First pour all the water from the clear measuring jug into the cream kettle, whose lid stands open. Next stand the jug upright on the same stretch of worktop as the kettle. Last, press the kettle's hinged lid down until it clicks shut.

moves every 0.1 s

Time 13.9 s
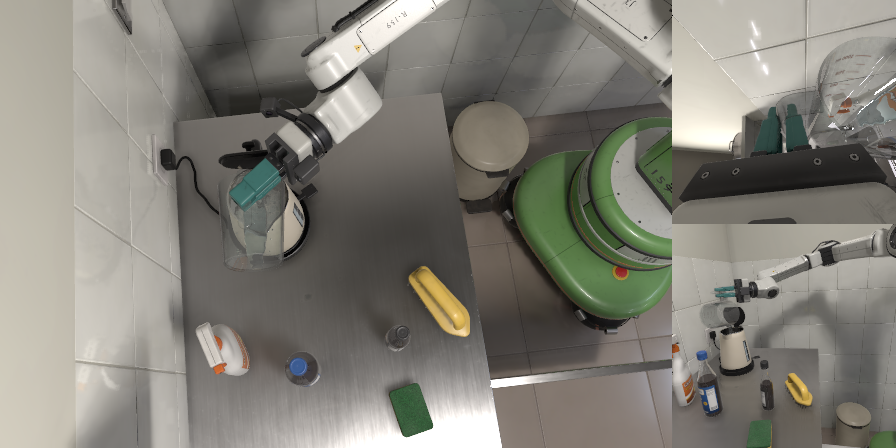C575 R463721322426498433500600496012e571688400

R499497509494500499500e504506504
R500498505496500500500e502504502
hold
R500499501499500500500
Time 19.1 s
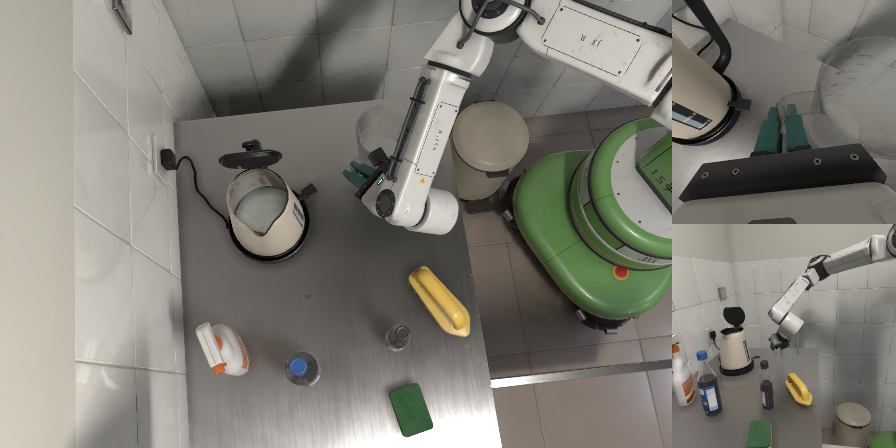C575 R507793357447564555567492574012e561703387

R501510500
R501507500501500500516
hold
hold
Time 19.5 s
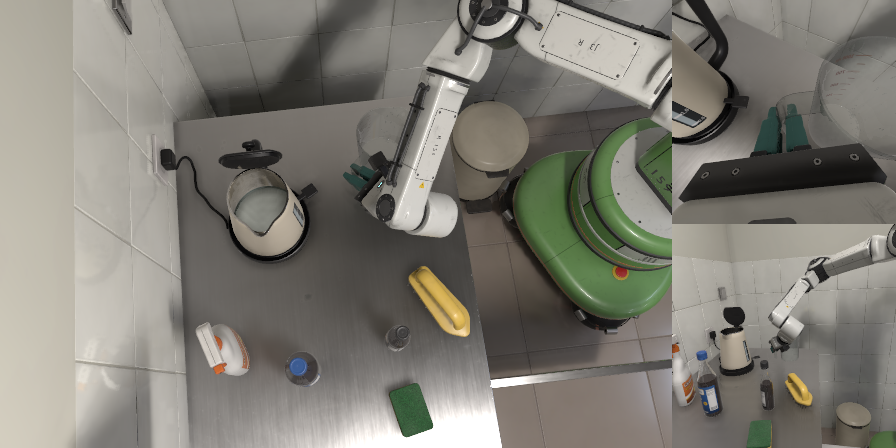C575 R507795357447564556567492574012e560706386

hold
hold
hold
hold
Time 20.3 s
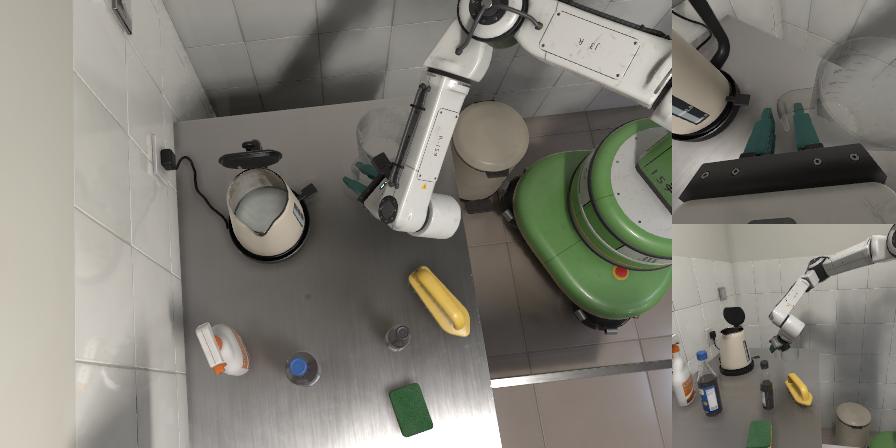C575 R509793355447564555567492574028e560705386

R519475482
R520464479499497499500
R516457481498494498472e498469503
R503452486498490497500
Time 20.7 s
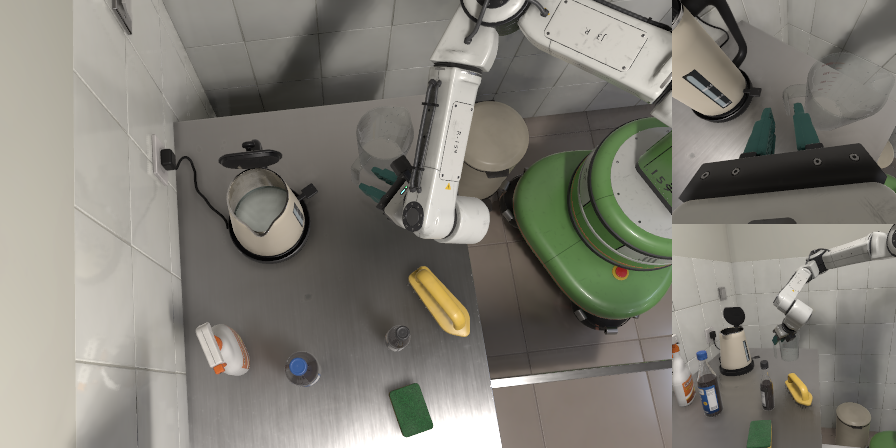C575 R515780348445565552564492577028e559697387

R487454492497487496500
R467466499497486496500
R453478504497485497500
R448482508497485497500
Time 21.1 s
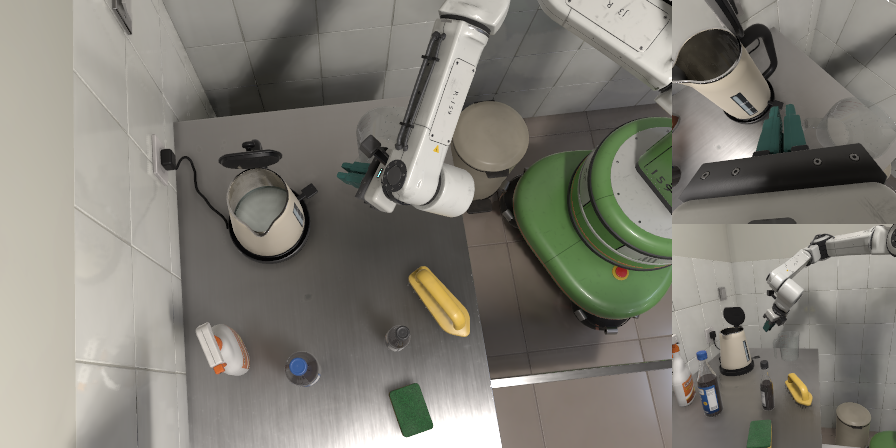C575 R501764347439571536544493589004e563682392

R450479513496485498500
R456472517496484498500
R463467520497484499500
R470462521497485499500
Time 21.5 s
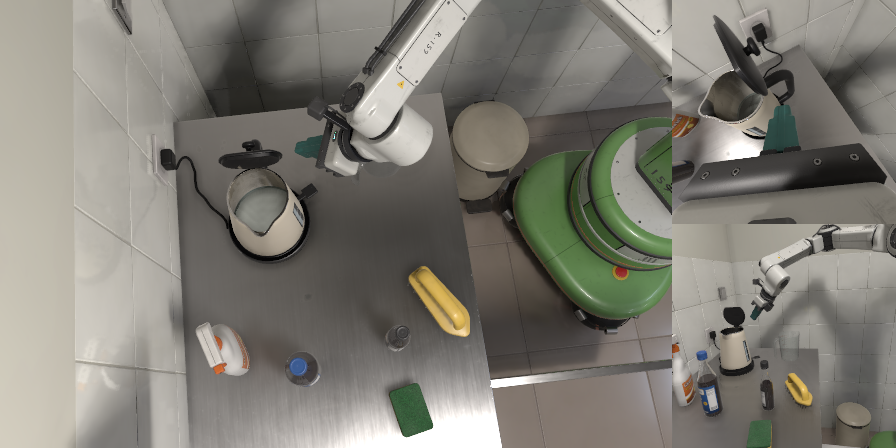C575 R485754354436574521526496596000e570672398

R474461520497485499500e520474511
R474468515497487500500
R473479508498489501500
R477495499499493501500
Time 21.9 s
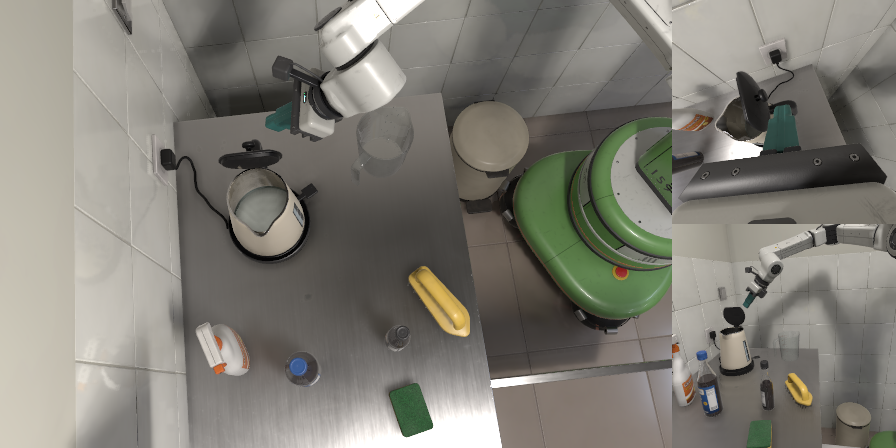C575 R473741360433574505506499600000e576665400

R483507493499496500500
R492509486
R499505483
R503502480
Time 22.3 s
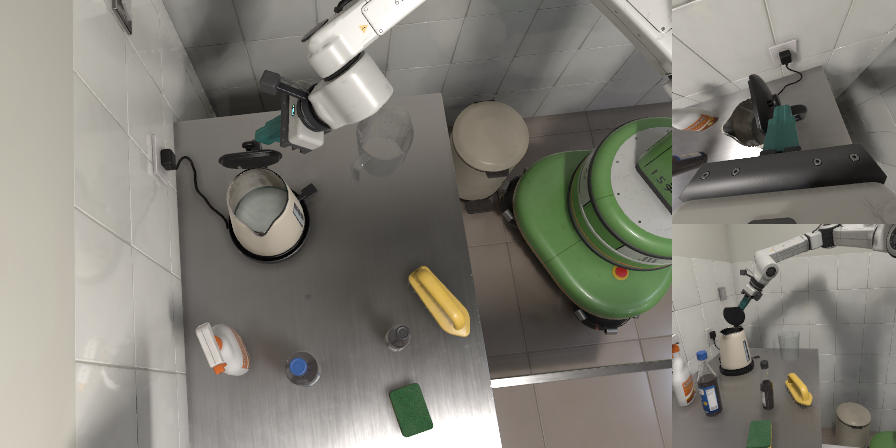C575 R470744354434575502504500600000e571669398

R504502479
R504503475
R504506472
R504512472
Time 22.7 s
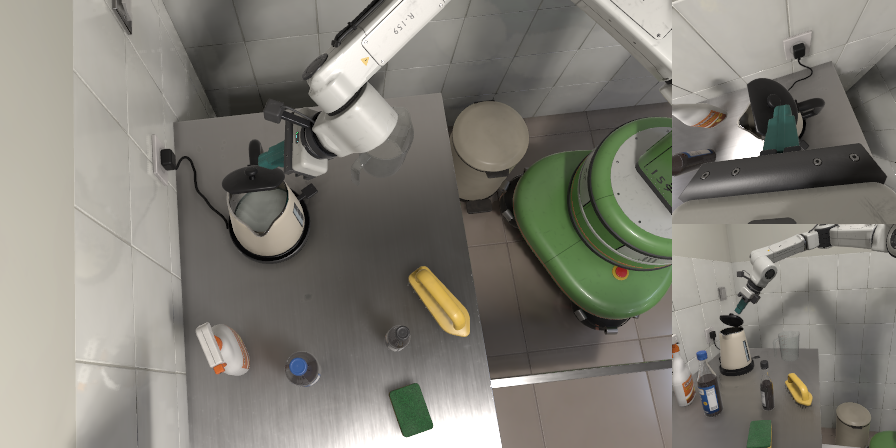C575 R471746344433575503504500600000e567669394

R504516474
R504520477e487510487
R503522482
R502522487
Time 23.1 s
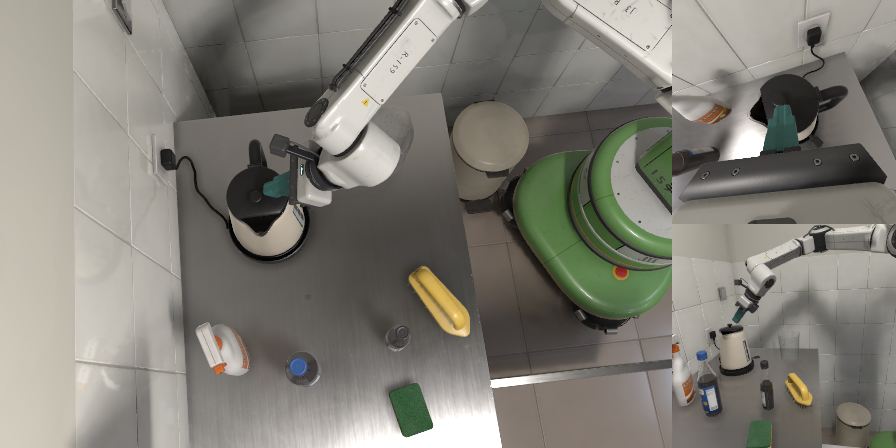C575 R472755335433575503504500600000e561674389

R501519491
R501515495
R501512498
R501511499
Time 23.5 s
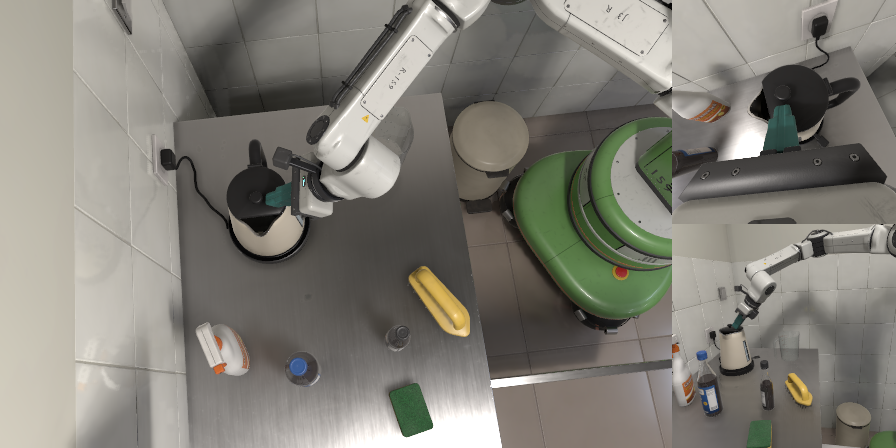C575 R472759333433574503504500600000e559678387

R501514499
R501514499
R501515499
hold
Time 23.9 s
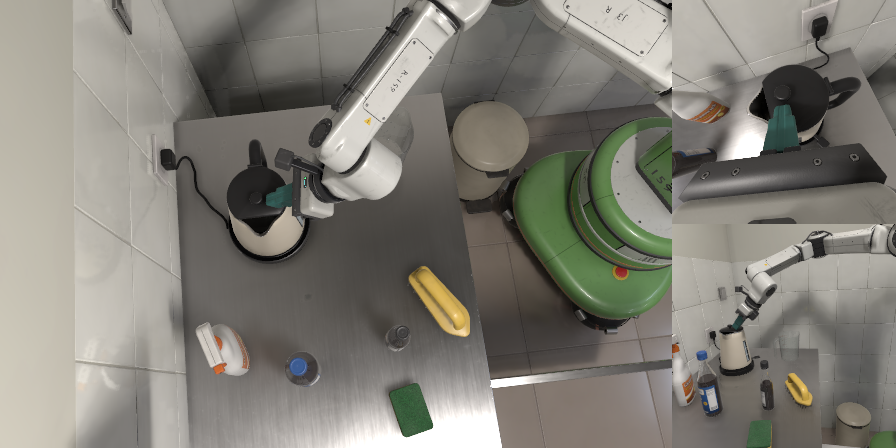C575 R472760333432573503504500600000e559679387

hold
R501505499
R502493499e501491500
R507474499e505476502
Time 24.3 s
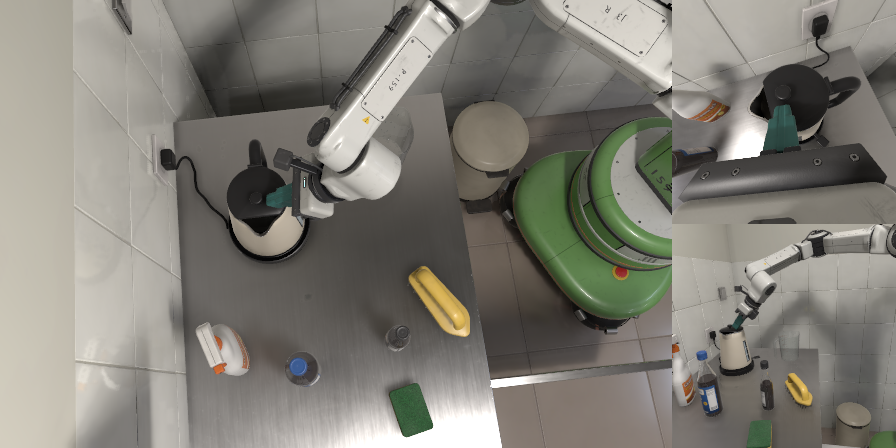C575 R472758332433574503504500600000e560678387

R512455500500500500540
R517451500500500500540
R521454500500500500540
R523459500500500500540
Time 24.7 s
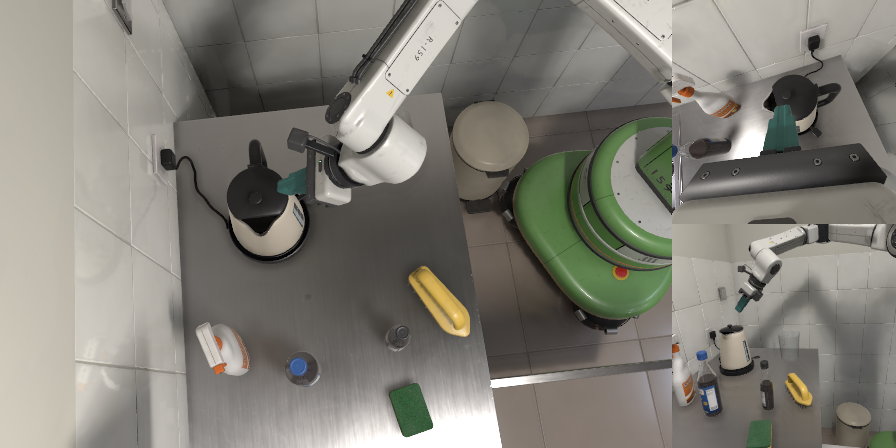C575 R479741332433574503504500600000e565664390

R521466500500500499540e517479510
R515477500500500499540e512492510
R510486500500500500540e507501508
R505493500500500500536
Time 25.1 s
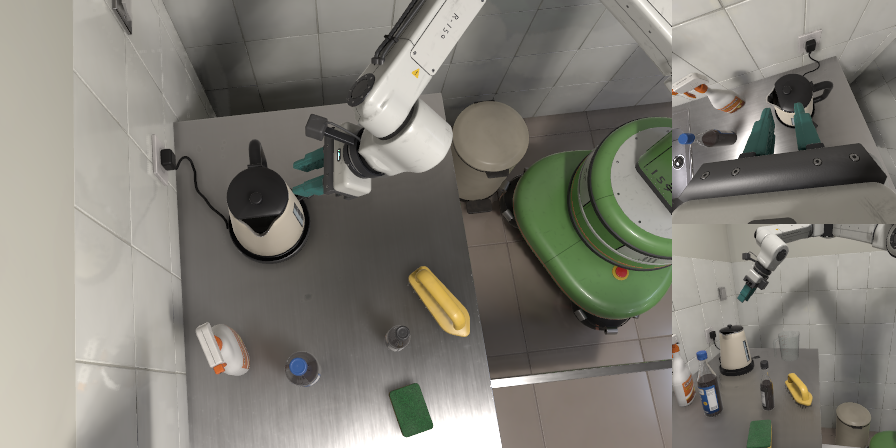C575 R486729332433574503504500600034e571659394

hold
hold
hold
hold
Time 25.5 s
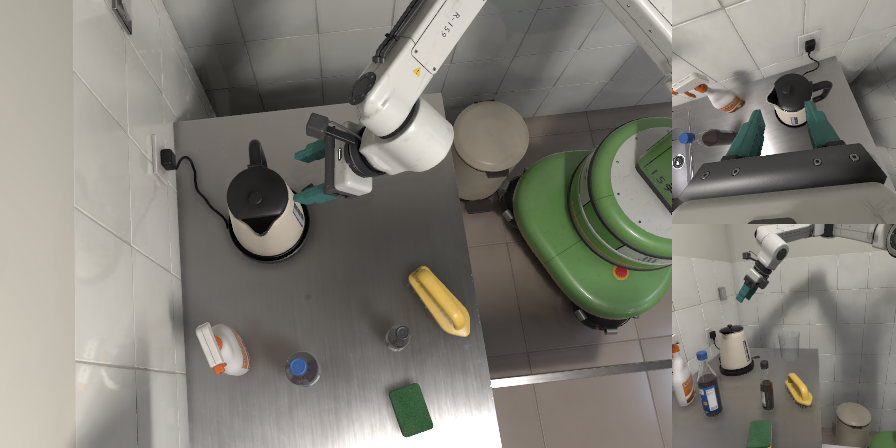C575 R486729332433575503504500600056e571659394

hold
hold
R500500500
hold
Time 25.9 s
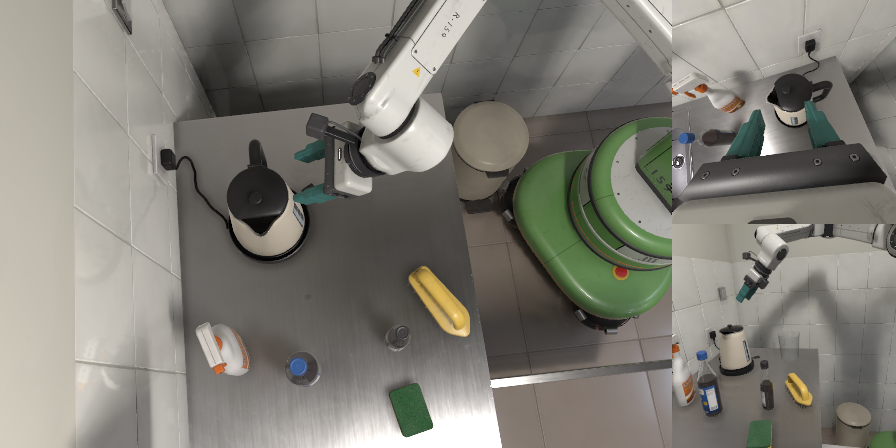C575 R486729332433575503504500600056e571659394

hold
hold
hold
hold
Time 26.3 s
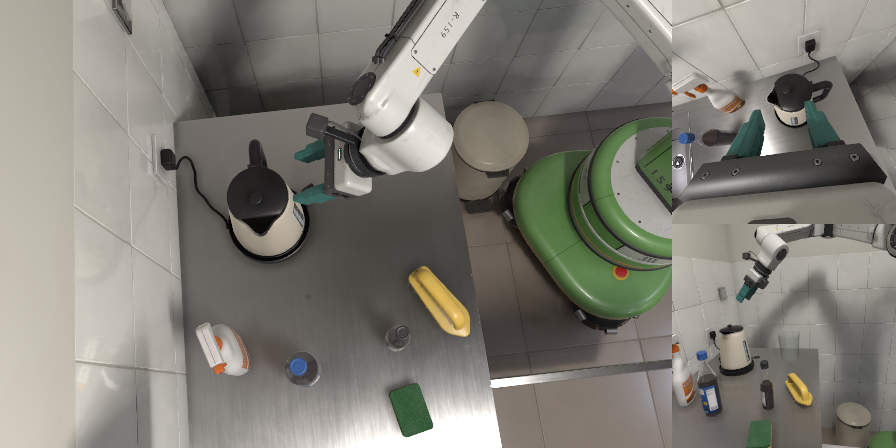C575 R486729332433575503504500600056e571659394

hold
hold
hold
hold
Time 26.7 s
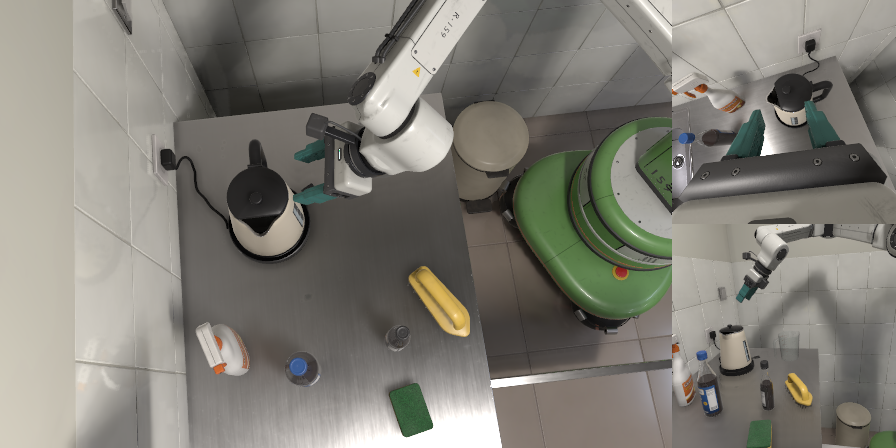C575 R486729332433575503504500600056e571659394

done
